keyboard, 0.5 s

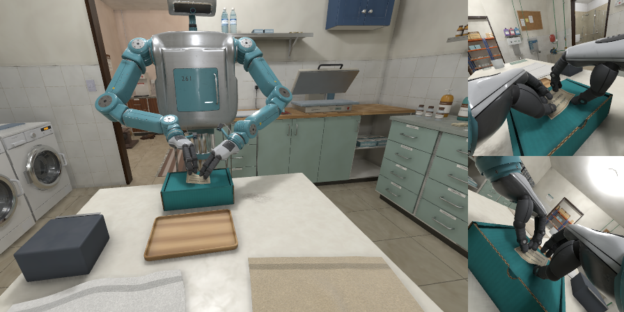R -147 292 642, 23 87 -45, 39 -50 -77, 33, tips 15 20 124, 21 68 125, 4 68 126. L -103 301 640, -61 78 -15, 12 27 95, 10, tips 16 -34 125, 21 -60 125, 4 -59 125. Base. Camera 384, -1 35 94, 100 2 0

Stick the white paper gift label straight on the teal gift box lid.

R> r2 x1 thumb 0 5 0 L> z11 middle 0 -1 0
